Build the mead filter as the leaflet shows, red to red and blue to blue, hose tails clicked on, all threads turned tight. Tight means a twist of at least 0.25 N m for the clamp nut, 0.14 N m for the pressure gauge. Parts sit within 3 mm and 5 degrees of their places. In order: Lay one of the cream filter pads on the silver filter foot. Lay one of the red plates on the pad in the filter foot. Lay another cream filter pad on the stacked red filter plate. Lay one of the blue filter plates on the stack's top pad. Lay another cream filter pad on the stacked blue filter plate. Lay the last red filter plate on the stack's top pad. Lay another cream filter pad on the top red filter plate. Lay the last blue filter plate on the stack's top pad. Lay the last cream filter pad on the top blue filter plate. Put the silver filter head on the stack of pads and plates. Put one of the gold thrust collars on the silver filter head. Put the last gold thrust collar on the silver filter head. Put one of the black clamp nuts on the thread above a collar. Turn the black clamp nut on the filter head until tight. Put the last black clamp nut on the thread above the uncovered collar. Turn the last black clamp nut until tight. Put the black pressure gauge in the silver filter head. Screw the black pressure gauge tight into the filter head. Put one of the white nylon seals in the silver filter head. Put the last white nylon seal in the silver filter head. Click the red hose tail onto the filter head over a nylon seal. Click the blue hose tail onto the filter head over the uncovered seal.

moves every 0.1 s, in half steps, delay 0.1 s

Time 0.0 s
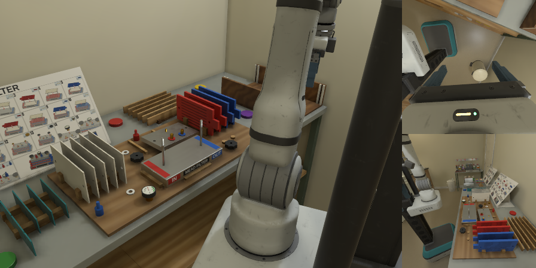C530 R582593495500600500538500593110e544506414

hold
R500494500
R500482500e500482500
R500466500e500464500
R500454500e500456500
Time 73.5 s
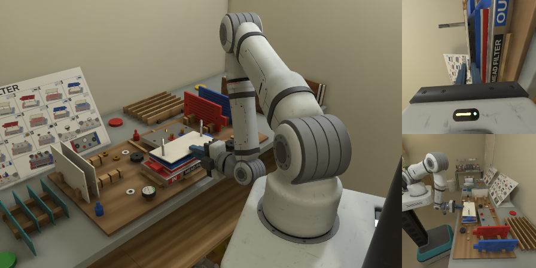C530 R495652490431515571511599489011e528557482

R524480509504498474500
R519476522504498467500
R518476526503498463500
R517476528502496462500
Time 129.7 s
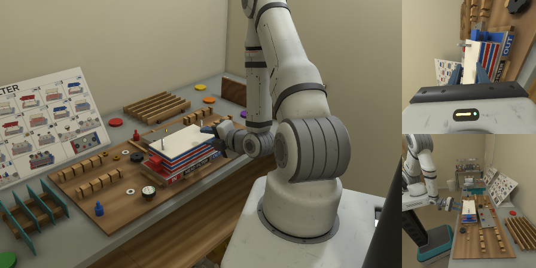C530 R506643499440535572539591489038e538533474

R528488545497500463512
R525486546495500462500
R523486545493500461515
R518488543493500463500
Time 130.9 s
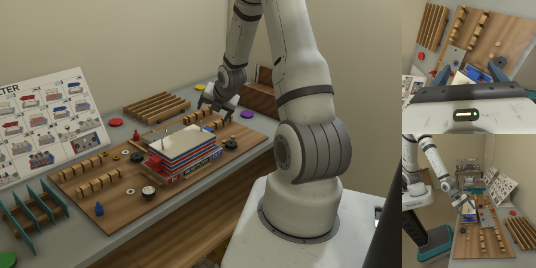C530 R511637527481582553592534479089e535507451

R448518536468494482500
R441522531467494485500
R434526528464496488500
R430530527462498492500
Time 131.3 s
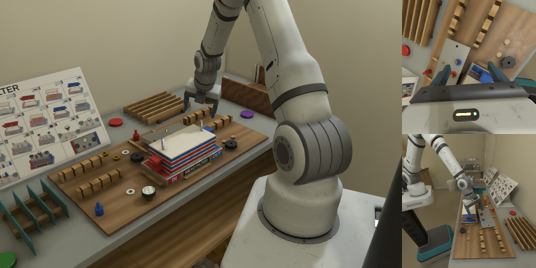C530 R499641535491595531596517477089e527515457

R428534526463498497500
R428536526464498499500
R433536524466496500500
R449536515476498502500
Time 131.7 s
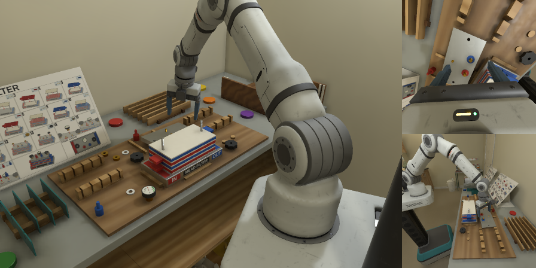C530 R483649540493600504597508475089e518532468

R469532508487498501500
R486520503493500502500
R497510503497500501500
R502504501
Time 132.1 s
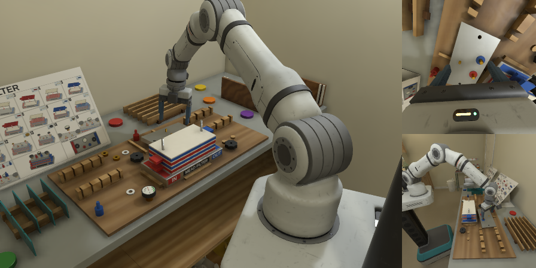C530 R477655542492599493597506475089e514546474

hold
hold
hold
hold
R501504498
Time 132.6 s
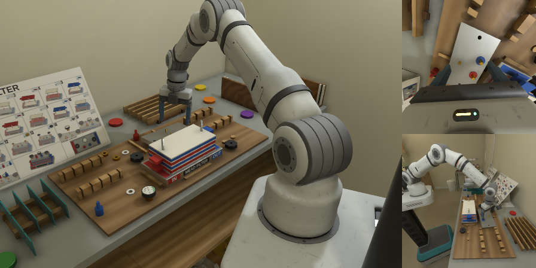C530 R477655542492599494597506476089e514546474

R501508496500500500493
R501520492
R500528489499500502492
R499532491
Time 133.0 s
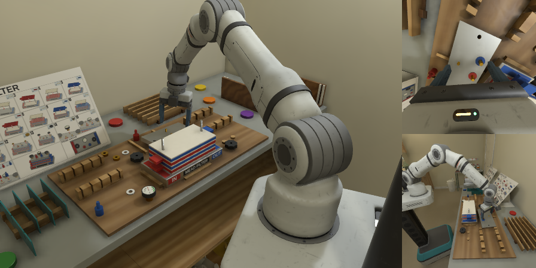C530 R477659541492599493597506476084e513547474

R500528496
R498524499
R498518499
R498510499
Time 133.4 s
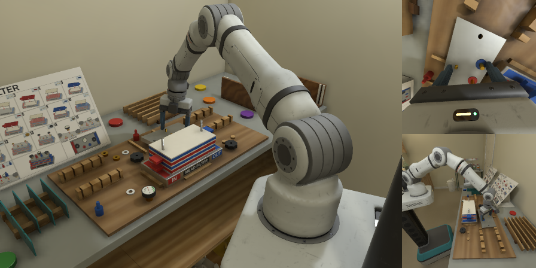C530 R477664540492599493597507475081e513550475

R500504500
hold
hold
R500502500500500500460
R500502500500500500460
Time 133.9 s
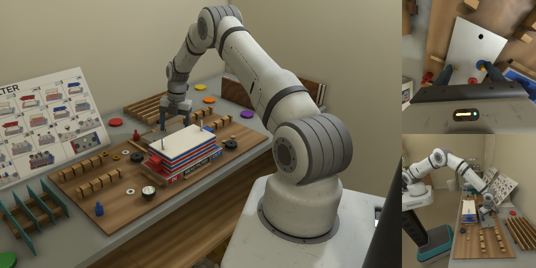C530 R477665540492599493597506475081e513551475

R500502500500500500460
R498502499500500500460
R498502499500500500490
R498502499500500500490
R498502499500500500490
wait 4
R498498499
R498490499
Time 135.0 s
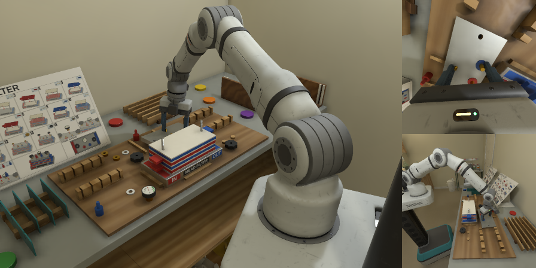C530 R477665540492599493597506476072e513551475

R496470494
R492444488501502498500
R485418477503504499500
R484402464503506499500
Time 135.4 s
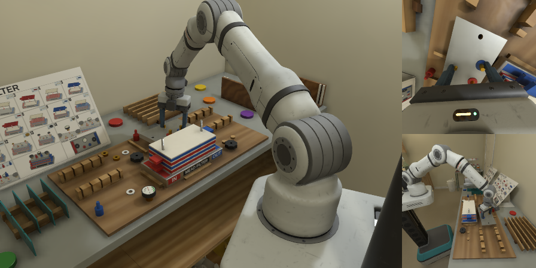C530 R476658538494600494597505474072e512547473

R488398453501506498500
R500402444501504496500
R513414437501504496500
R527426429501504496500
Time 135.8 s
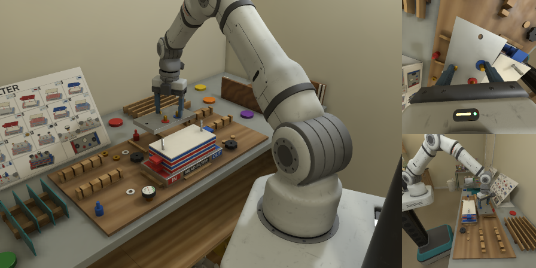C530 R474639528496600496596503471072e512530463

R542442422503504499500
R550456419503504497500
R554472420
R551486427501502496500
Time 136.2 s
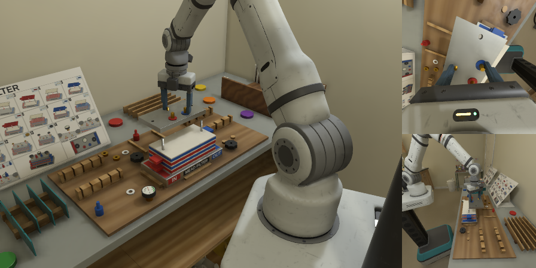C530 R483628511499600499595501468072e518512450

R538500450
R520506471
R506506489
R501502498
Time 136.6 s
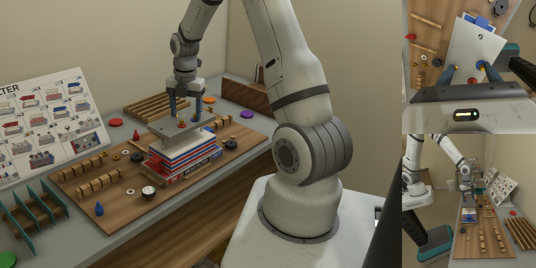C530 R490630501500600499594500467072e522506443

hold
hold
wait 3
R503496499
R503500499
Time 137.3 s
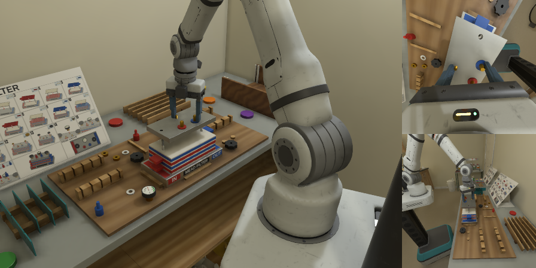C530 R490630502500600499595500467072e522506443

R502506501501500503500
R502510501
R503512499
R503510499
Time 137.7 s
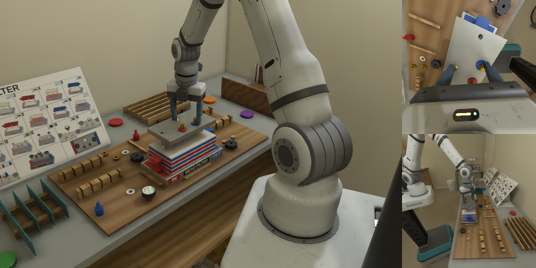C530 R490633502499600500595501467072e521507444

R501504498
R500498500
hold
hold
R501494498
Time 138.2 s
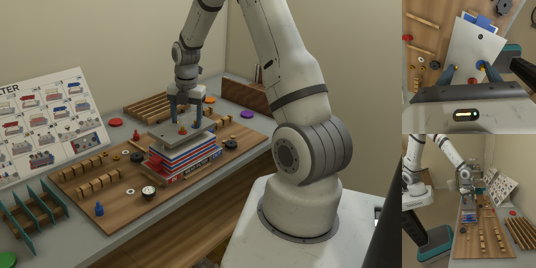C530 R490635502499600500595501467072e521508446

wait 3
R501496498
R501498498
R500504500
R500508500
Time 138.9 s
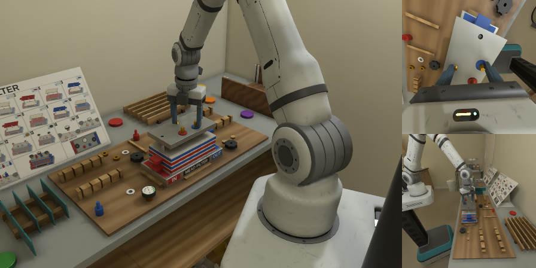C530 R490636502499600500594501467072e521508446

R500506500
R501500498
hold
R501494498
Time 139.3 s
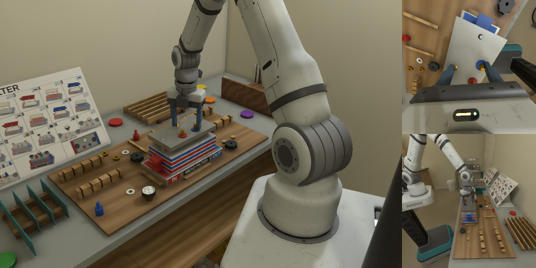C530 R490638502499600500594501467072e520509447

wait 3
R503496499
R503500499
R501508498
R500514500
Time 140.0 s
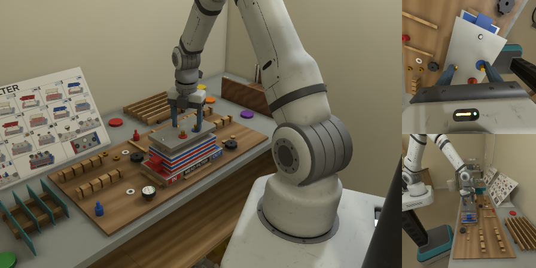C530 R490639502499600500595501467072e520510447

R500516500
R500514500
R501508498
R501500498
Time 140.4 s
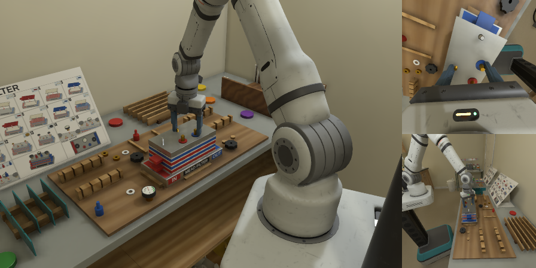C530 R490644502499600500594501467072e519512450

hold
hold
R501504498502500501514
hold
hold
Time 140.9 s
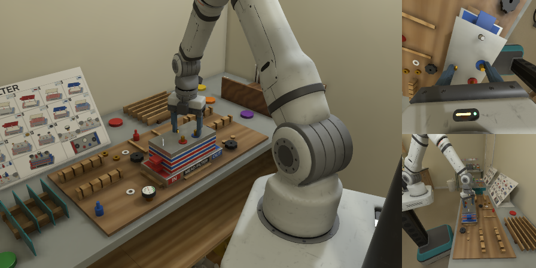C530 R490644502499600501594501467072e518512450

hold
hold
hold
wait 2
R503498499
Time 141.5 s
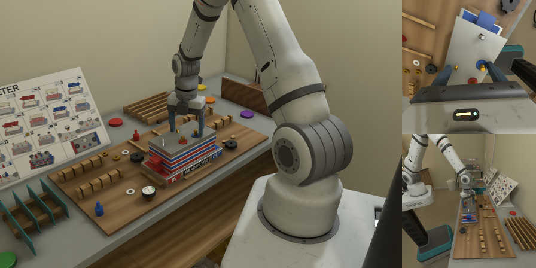C530 R490644502499600501594501467086e518512450

R500490500
R496472500
R487458501500496500489
R464460505500490500500
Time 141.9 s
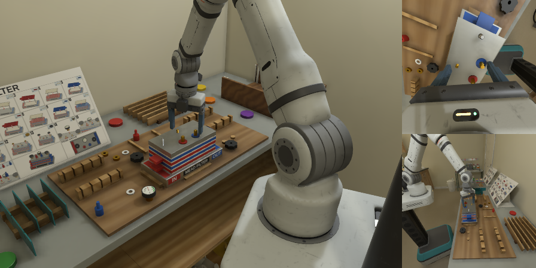C530 R489640502499600501595501468086e519511448

R440470511500486500476
R424484514498482499500
R422494513498480499480
R427502511500482500500
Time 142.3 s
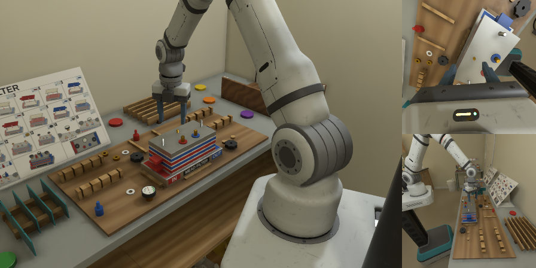C530 R476635504500600500598500479058e515511446

R431508508500484500488
R431518506500484500500
R430530505500486500500
R424540503500486500500
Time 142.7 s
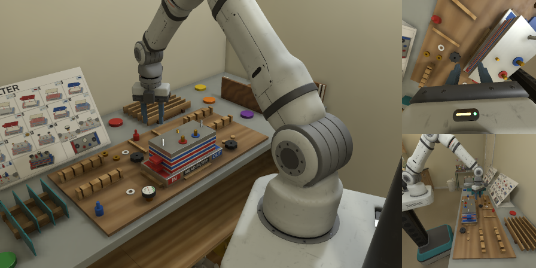C530 R461637506500600500600500491041e506518449

R418548501502484501500
R416556500502484501500
R417558499499486502500
R420558497499488502500
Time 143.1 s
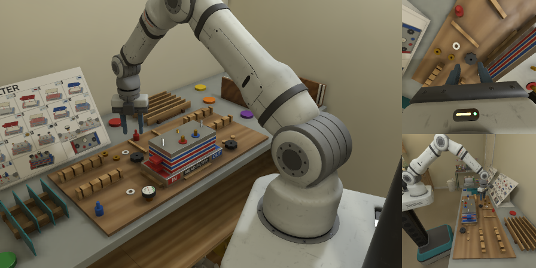C530 R443648506500600500600500502041e495530451

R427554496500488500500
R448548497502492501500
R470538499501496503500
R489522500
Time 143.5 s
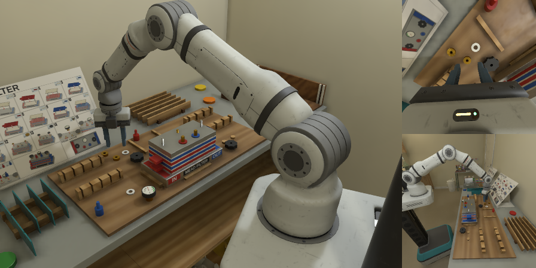C530 R430660506500600500600500510041e485545453

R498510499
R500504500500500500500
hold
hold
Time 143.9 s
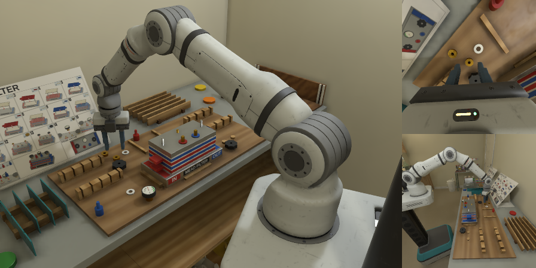C530 R429662506500600500600500510041e484548454

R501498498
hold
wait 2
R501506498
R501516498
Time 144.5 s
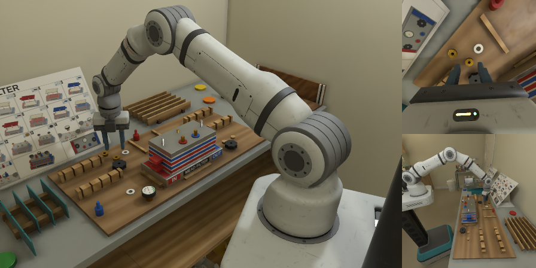C530 R429662506500600500600500510041e484548453

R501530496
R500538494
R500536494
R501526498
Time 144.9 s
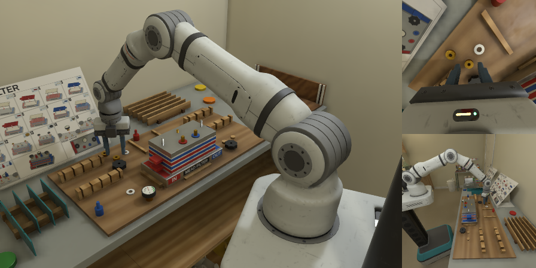C530 R429668505500600500600500510041e483551454

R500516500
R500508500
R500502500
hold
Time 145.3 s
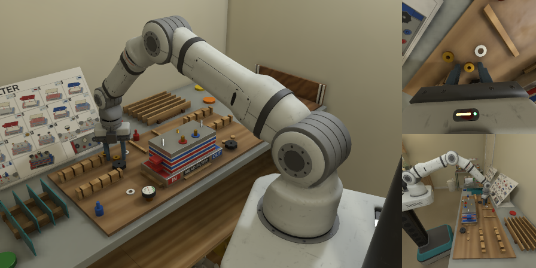C530 R429672504500600500600500510041e482554455

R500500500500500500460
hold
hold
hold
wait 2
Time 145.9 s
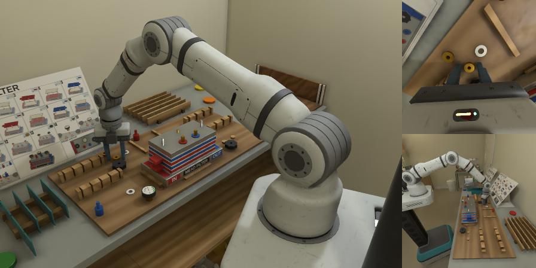C530 R429672504500600500600500510034e482554455

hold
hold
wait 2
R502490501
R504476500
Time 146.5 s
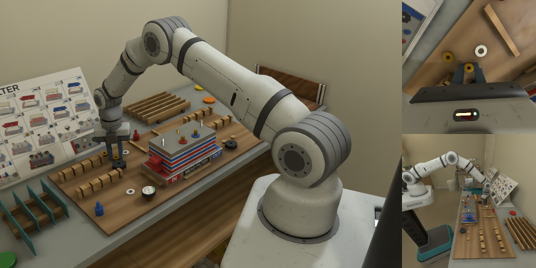C530 R429672504500600500600500510023e482554455

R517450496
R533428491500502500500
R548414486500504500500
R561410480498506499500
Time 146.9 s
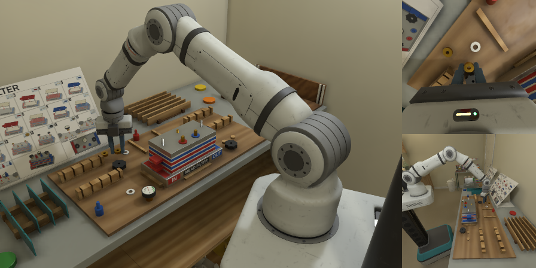C530 R432663504499600500600500509023e485545453

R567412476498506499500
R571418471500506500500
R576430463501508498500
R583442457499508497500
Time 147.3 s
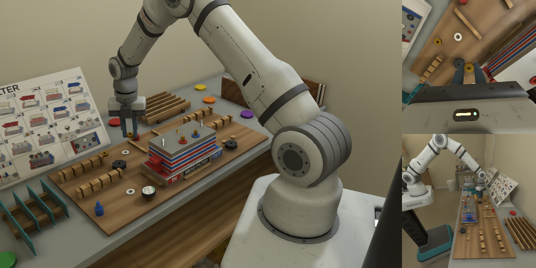C530 R446644499499600500600501505023e496524447

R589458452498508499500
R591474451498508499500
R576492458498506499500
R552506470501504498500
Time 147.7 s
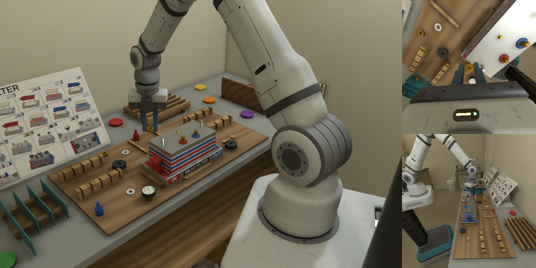C530 R465634489499600500600501499023e508509439

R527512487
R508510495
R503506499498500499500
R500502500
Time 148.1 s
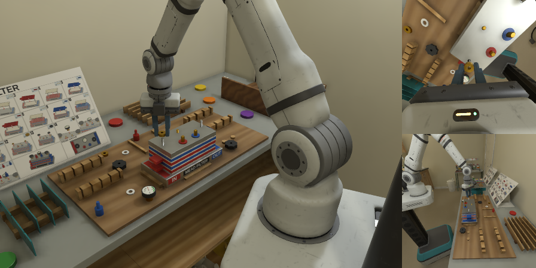C530 R472636485500600501600500497023e511506437

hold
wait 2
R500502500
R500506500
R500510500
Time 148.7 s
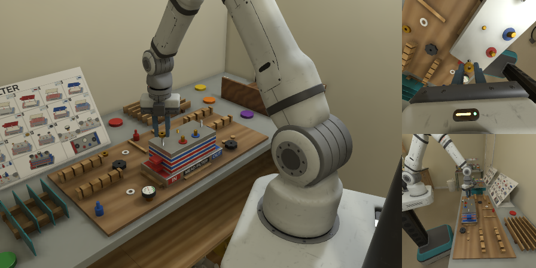C530 R472636485500600500600500497023e511507438

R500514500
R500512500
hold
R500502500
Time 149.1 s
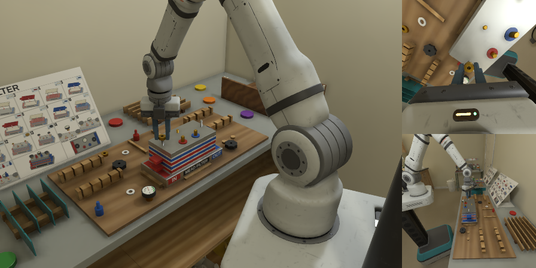C530 R472639485500600500600500497023e510508439

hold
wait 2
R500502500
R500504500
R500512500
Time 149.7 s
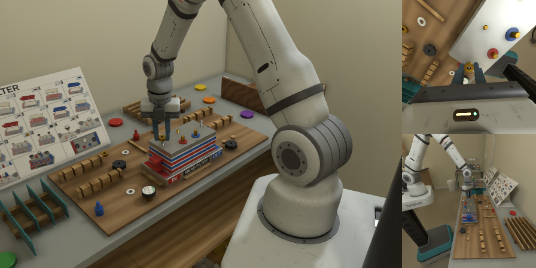C530 R472640485500600500600500497023e510508439

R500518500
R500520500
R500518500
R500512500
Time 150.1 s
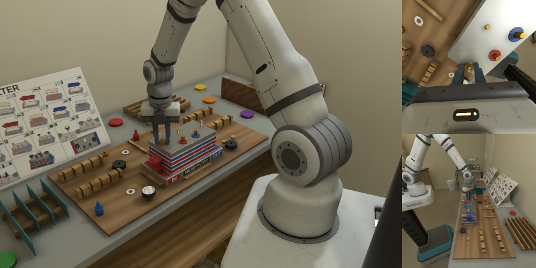C530 R472643485500600500600500497023e508510441

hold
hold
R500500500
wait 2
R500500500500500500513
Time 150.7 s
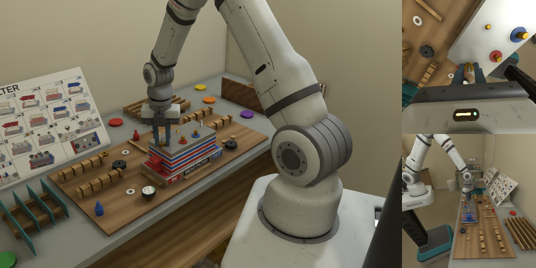C530 R472645485500600500600500497023e508511441

hold
hold
hold
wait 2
R500494500
